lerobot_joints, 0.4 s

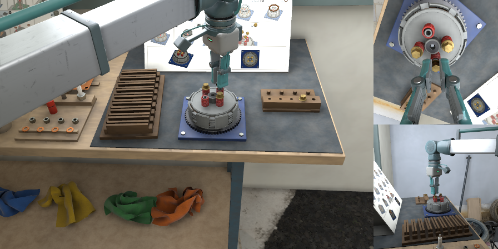R joints 40 91 178 179 0 -91 -165, 678 -522 109, 0 0 -100, 82 58 0, 11. Torso joints 640. Base. Camera -12 -528 581, 74 10 -66, 9 -99 -5
{"j1.pos": 39.7, "j2.pos": 90.7, "j3.pos": 178.5, "j4.pos": 178.5, "j5.pos": 0.0, "j6.pos": -90.8, "j7.pos": -164.9, "grip.pos": 11, "t1.pos": 640.4, "forward.pos": 0.0, "left.pos": 0.0, "turn_left.pos": 0.0}

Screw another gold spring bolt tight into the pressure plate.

{"j1.pos": 39.7, "j2.pos": 90.3, "j3.pos": 178.4, "j4.pos": 178.4, "j5.pos": 0.0, "j6.pos": -90.4, "j7.pos": -164.9, "grip.pos": 0, "t1.pos": 640.4, "forward.pos": -0.1, "left.pos": 0.0, "turn_left.pos": 0.0}
